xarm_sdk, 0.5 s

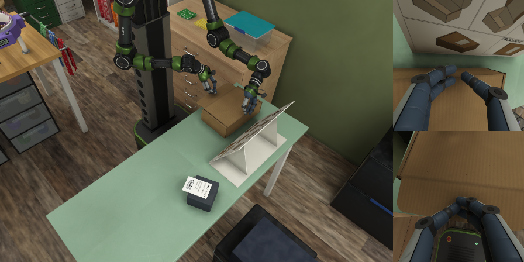R 406 39 100, 59 13 -80, 21 -98 0, 0, tips 0 -5 145, 12 4 146, -12 3 146. L 645 46 108, 23 -35 -91, -4 -94 35, 8, tips 0 13 145, 12 -12 147, -12 -12 146. Base. Camera 1198 -904 1204, -45 46 -77, 69 72 2
right.set_servo_cartesian([406.0, 38.8, 99.9, 180.0, -37.0, 12.1])
right.set_gripper_position(0)
right.move_thumb(0.0, -5.0, 145.0)
right.move_index(11.5, 3.9, 146.2)
right.move_middle(-11.5, 3.1, 146.2)
left.set_servo_cartesian([645.3, 45.8, 108.0, 159.0, -13.0, 2.7])
left.set_gripper_position(53)
left.move_thumb(0.0, 12.9, 145.3)
left.move_index(11.5, -12.3, 147.1)
left.move_middle(-11.5, -12.0, 146.3)
base.move(0.0, 0.0, 0.0)

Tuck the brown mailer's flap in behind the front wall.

right.set_servo_cartesian([406.5, 38.9, 81.6, 179.8, -44.6, 15.1])
right.move_thumb(0.0, -4.2, 144.3)
right.move_index(11.5, 2.9, 145.1)
right.move_middle(-11.5, 1.4, 145.6)
left.set_servo_cartesian([645.0, 47.2, 101.2, 159.2, -13.1, 2.6])
left.set_gripper_position(142)
left.move_thumb(0.0, 13.3, 145.2)
left.move_index(11.5, -12.1, 147.2)
left.move_middle(-11.5, -39.0, 152.3)
base.move(0.0, -0.1, 0.0)
